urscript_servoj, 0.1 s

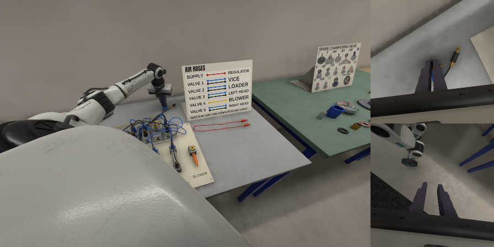R joints 104 106 -86 109 113 -105 99, 270 -461 195, 0 34 -94, 100 0 0, 27. L joints 38 62 -25 66 57 -81 -152, 501 626 17, 20 16 -97, 62 -79 0, 6. Torso joints 338. Base. Head 45 45. Camera 128 57 510, 50 50 -71, 71 -71 0
servoj([1.8106, 1.8581, -1.5005, 1.9074, 1.9657, -1.8379, 1.7238]) # right
rq_move(202) # right
servoj([0.6546, 1.0862, -0.4429, 1.1450, 0.9913, -1.4129, -2.6549]) # left
rq_move(243) # left
set_torso([0.338])
set_base([0.000, 0.000, 0.0000])
set_head([0.7852, 0.7871])

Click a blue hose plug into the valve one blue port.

rq_move(254) # left
set_base([0.000, 0.000, -0.0003])
